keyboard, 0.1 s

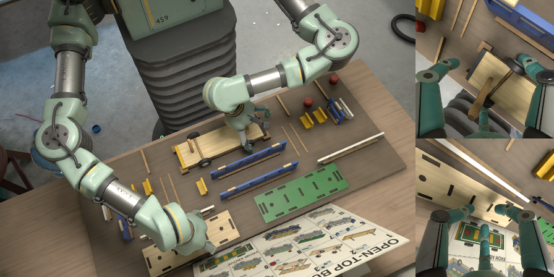R -102 851 132, 13 99 6, 90 -15 40, 43, tips 0 -30 147, 25 15 147, -26 15 147. L 51 860 463, 32 94 13, -8 16 -98, 118, tips 0 73 146, 51 -29 147, -59 -37 146. Base. Camera 914, -8 89 44, 100 9 0

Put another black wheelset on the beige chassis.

R> f5 L> z8 thumb 0 2 0 index 3 -2 0 middle -2 -1 0
